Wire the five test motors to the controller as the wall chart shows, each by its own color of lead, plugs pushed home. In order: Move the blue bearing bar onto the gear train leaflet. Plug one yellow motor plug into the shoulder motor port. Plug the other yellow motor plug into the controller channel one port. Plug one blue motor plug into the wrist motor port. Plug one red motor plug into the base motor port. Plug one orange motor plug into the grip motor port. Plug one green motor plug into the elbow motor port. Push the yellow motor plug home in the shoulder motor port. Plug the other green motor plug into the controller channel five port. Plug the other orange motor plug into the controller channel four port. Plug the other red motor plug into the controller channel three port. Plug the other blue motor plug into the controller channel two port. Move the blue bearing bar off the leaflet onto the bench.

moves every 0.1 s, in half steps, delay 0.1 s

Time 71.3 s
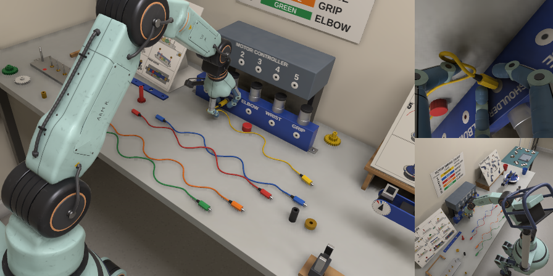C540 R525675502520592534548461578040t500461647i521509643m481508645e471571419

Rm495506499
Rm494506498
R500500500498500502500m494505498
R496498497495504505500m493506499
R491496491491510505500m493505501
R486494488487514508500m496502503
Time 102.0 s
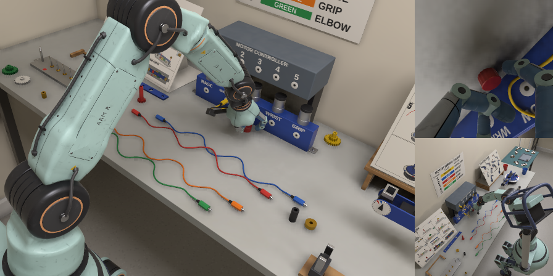C540 R543681481524588540546453575050t500528603i531518647m469518646e477569411

Ri490494500m509494500
Ri493496499m507496499
hold
Ri494497498m506497499
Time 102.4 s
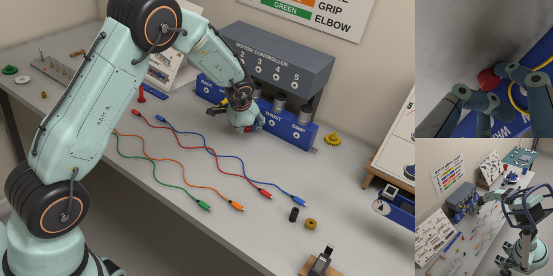C540 R543681481524588540546453575036t500528603i521512648m478512647e477569411

Ri491497497m509496498
Ri489497496m511496497
Ri487497495m513496496
Ri485497495m515497496
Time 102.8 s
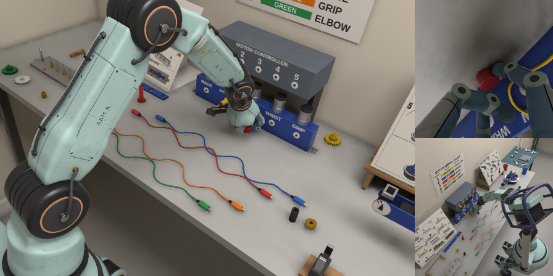C540 R543680481524588540546453575033t500528603i521510647m480510647e477569411

Ri483498494m516498495
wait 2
R505496491
R510492481
R513492478
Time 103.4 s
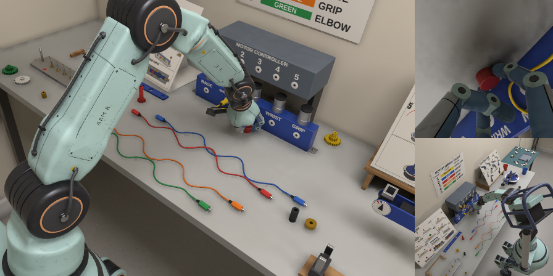C540 R544680480524588540546453575033t500528603i520510647m480510648e477569411

R516496480
R514500484
R512502486
R511506489500500498500
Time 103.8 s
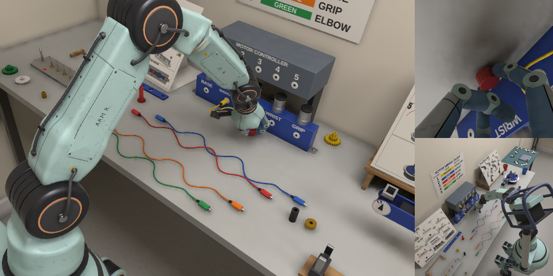C540 R547679475524588540546453575033t500528603i520510647m480510648e478568409

R507510493
R504508498
hold
hold
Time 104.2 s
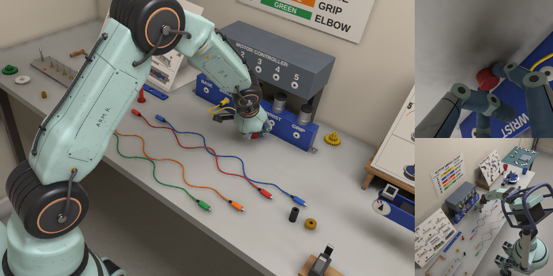C540 R548681474525588540546453575033t500528603i520510647m480510648e479569409

Ri510506500m490506500
Ri509505499m491505499
hold
Ri505503500m495503500
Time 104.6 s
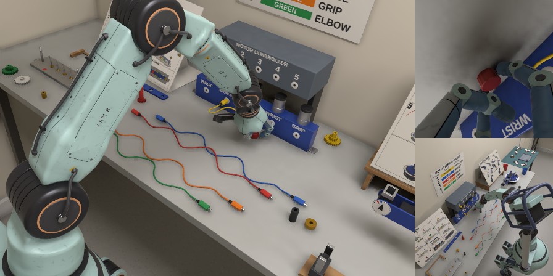C540 R548681474525588540546453575043t500528603i527514647m474514647e479569409

R500500500i501501500m499501500
Ri499501500
hold
hold
hold
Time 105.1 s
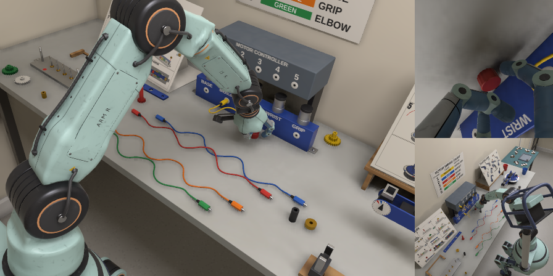C540 R548681474525588540546453575046t500528603i528516646m472516647e479569409

R493484491498500502500
R484466482496500502500
R466448472491496505500
R450436468483492510500
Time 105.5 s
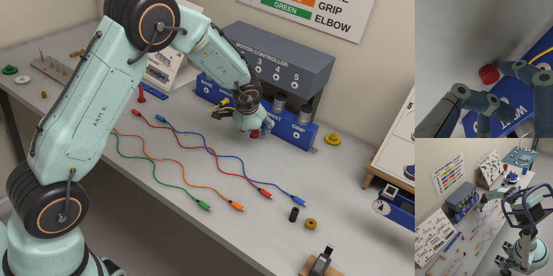C540 R546676471524589538546455576046t500528603i528516646m472516647e476567407

R436434472477486513500
R431442476474484515500
R443456481475486513500
R460468487483490508500
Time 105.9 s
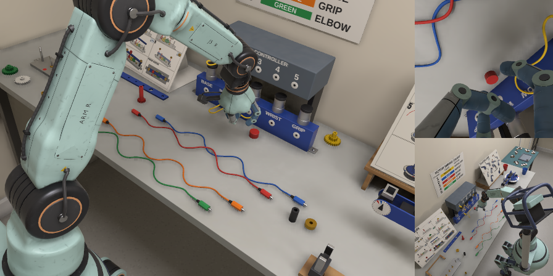C540 R532663465512596525541472587046t500528603i528516646m472516647e467559401

R479484495491494505500
hold
hold
hold
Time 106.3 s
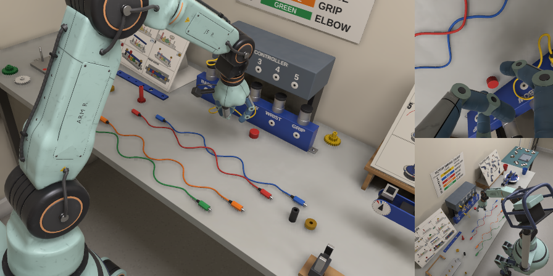C540 R528660464509598520539479590046t500528603i528516646m472516647e464558400

Rt500496510i495497500m505497499
Rt500485526
Rt500483525
Rt500484517
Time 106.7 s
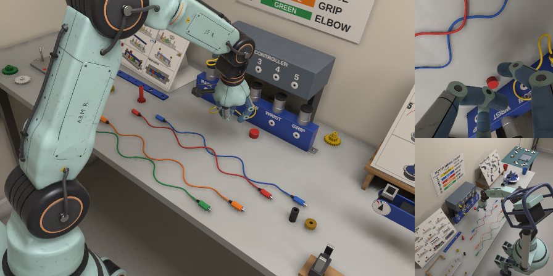C540 R528660464508598520539479590034t500519621i524514646m476514646e464558400

Rt500482514m501500500
Rt500476515
Rt500475514
Rt500470513
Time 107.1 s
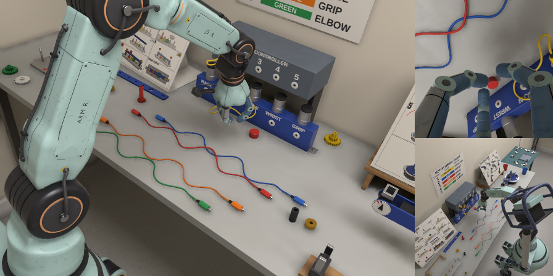C540 R528660464508598520539479590024t500493642i523514646m477513646e464558400

Rt500468509
Rt500471504
Rt500474500
Rt500474497
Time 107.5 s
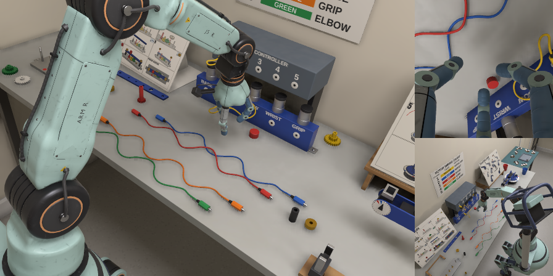C540 R528660464508598520539479590049t500456653i523514646m477513646e464558400

R500496500t500474495
R500476500498500500500t500474493
R500452500t500475491
R500424500496500502500t500476489
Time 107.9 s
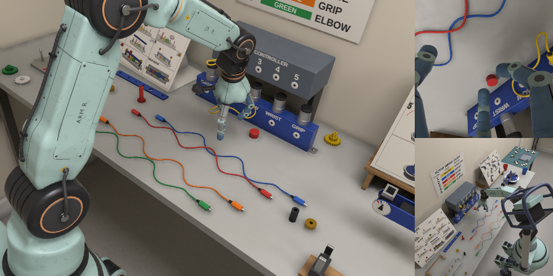C540 R528656464508598519539479590072t500422647i523514646m477513646e464558399

R498400502496498502500t500477486
R487392508494488503500t500482489
R473400513494474501500t500489492
R460438521496460500500t500493495
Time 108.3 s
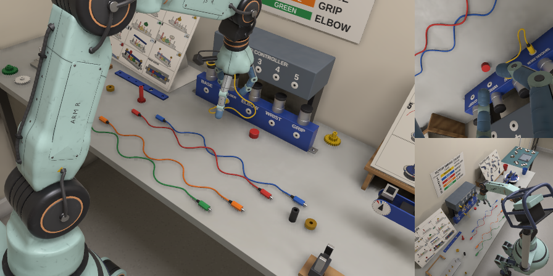C540 R526635465506598516533483593090t500394632i523514646m477513646e460556396

R449474526498448502500t500493495
R443494531500444502500t500495496
R441500531500444500500t500494494
R443500529500444500500t500496496
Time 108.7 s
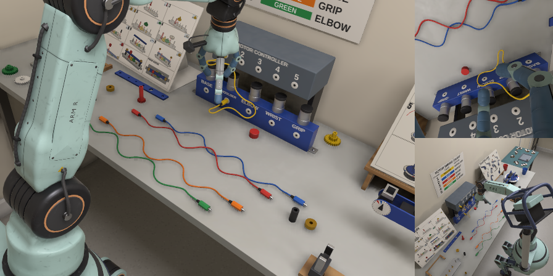C540 R514629471500599516496484599095t500386626i523514646m477513646e457555395

R445500529500446502500
R443500529500446502500t500499499
R443502531500444502500t500501500
R443508531500444502500
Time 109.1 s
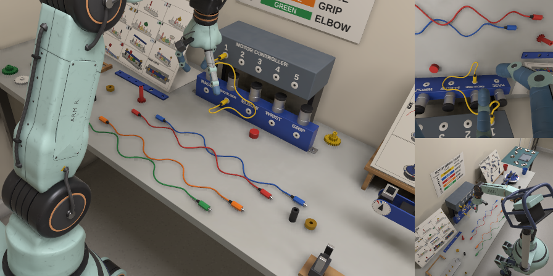C540 R501629477493599515455484588098t500383622i523514646m477513646e456555396

R443520529498448500500t500499499
R445552529500458500500t500495496
R453588526500470502500t500496496
R464608519500482502500t500500499
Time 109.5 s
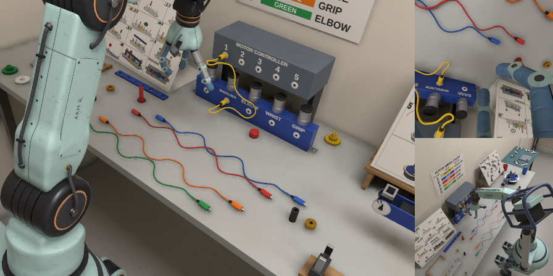C540 R489638483488599511427484567098t500383623i523514646m477513646e456556400

R473610513500492500500t500501500
R477602511502496500500t500498498
R479590511502496500500t500495496
R485572508t500495495
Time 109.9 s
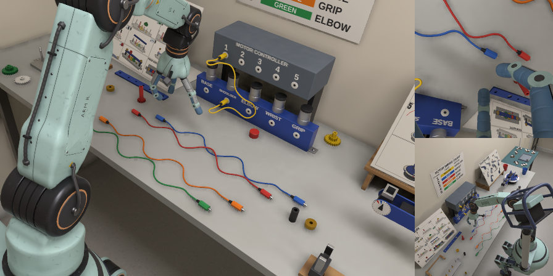C540 R483661486487599510423484561097t500384624i523513646m477513646e458559407

R491550505t500500499
R494526501t500501501
R498506500500498500500t500499499
hold
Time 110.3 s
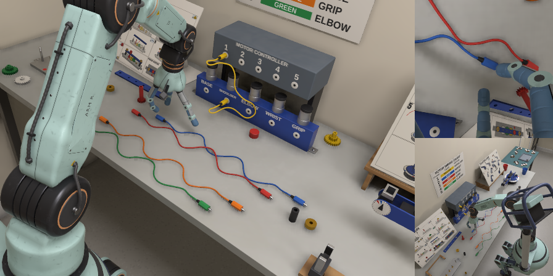C540 R481670487487599510422484560097t500383623i523513646m477513646e460562412

R500500500
R500504500
R500516498500502500500
R498530496502504502500
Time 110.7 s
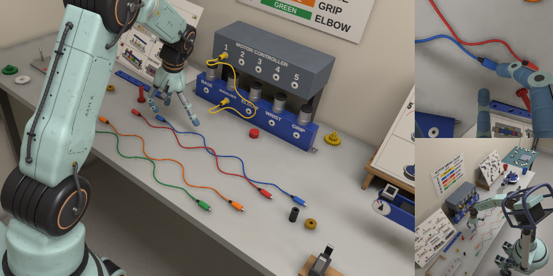C540 R481671487487599510422484560098t500382622i523514646m477513646e460562412

R498532496502504502500
R500528498500504500500
R500526498
R500524496
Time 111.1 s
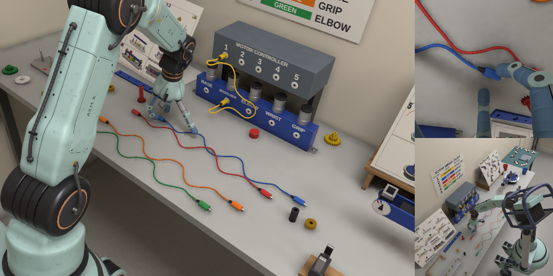C540 R480677487487599510424483563098t500382622i523513646m477513646e461564414

R500514498
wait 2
R500500500
Ri492495500m508495500
Ri493496501m507496501
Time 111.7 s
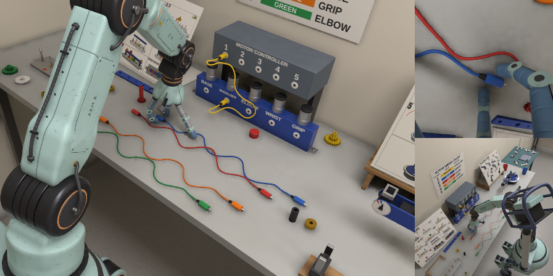C540 R480680486487599511424483563098t500382622i523513646m477513646e461565416

Ri493496501m507496501
Ri492495500m508496500
Ri492495499m508495499
Ri492495500
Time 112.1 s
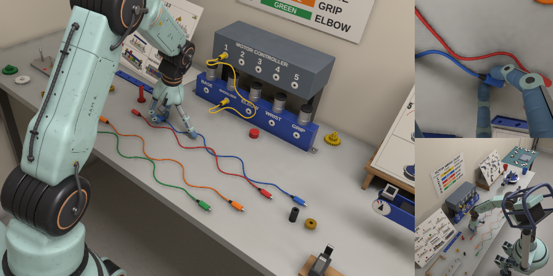C540 R480680486487599511424483563086t500382622i515509648m485509648e461565415

Ri492496500m509495498
Ri490495498m512496497
Ri486494495m514497496
Ri484494492m517497493
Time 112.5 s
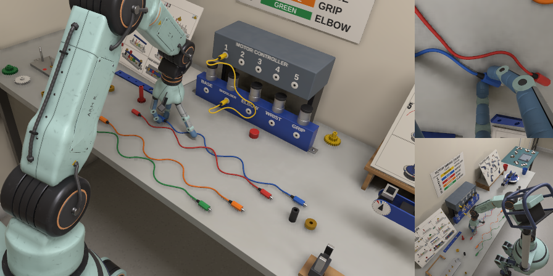C540 R480679486487599511424483563081t500382622i513506650m487505649e461564415

Ri485495492m518498491
Ri485497493m518500492
Ri484498493m519501492
R502502498t500520517i486495485m512496485
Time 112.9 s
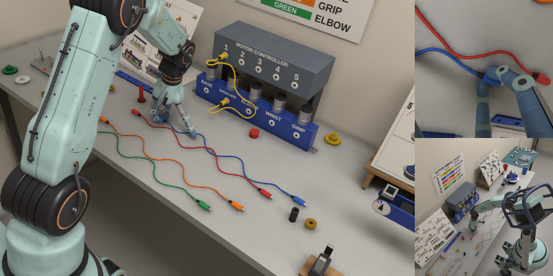C540 R480679486487599511424483563080t500382622i513506650m489505649e461564415

R504486498t500547525i487494483m511495484
R505464495t500543520
R507446493t500530507
R509436491t500524501
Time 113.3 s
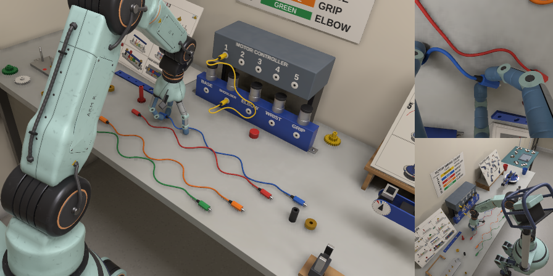C540 R481676486487599511424483563053t500421645i513503641m488501640e461563413

R511436491t500521500
R509440493t500518500m511500494
R507450495t500513500i488498493
R505462495t500512496
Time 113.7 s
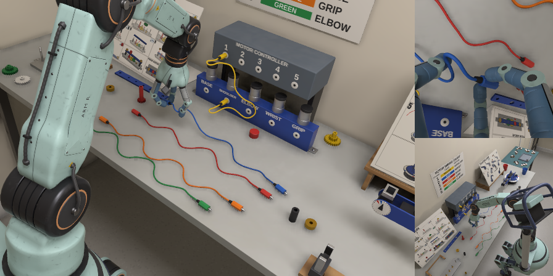C540 R483662484487599511424483563036t500447646i513503640m488501639e458559407

R505472495t500512492
R504482498t500512490
R502492500t500514490
R500498500m510500495
